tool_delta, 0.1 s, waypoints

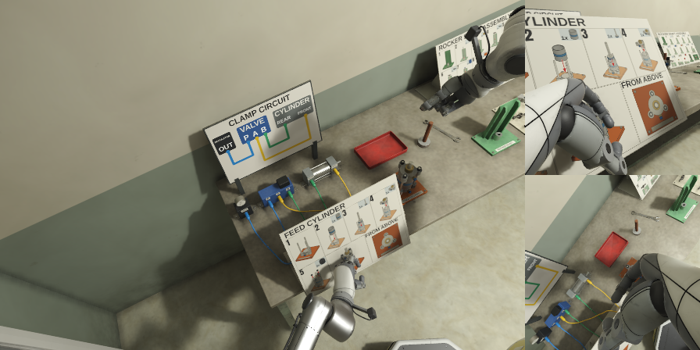R 304 648 597, -81 58 -9, 45 71 54, 12, tips 16 30 122, 18 71 123, 7 47 80, -11 43 71. L 138 1092 324, 51 78 35, 18 30 -94, 11, tips 16 -31 122, 18 -70 123, 7 -47 80, -11 -43 71. Base. Camera 1990, -14 82 56, 99 17 0

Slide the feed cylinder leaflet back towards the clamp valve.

R500500500499501500501t500500499i500500500m500500500r500500500 L501508527500501500501t500500500i500500499m500500500r500500499 B499500500
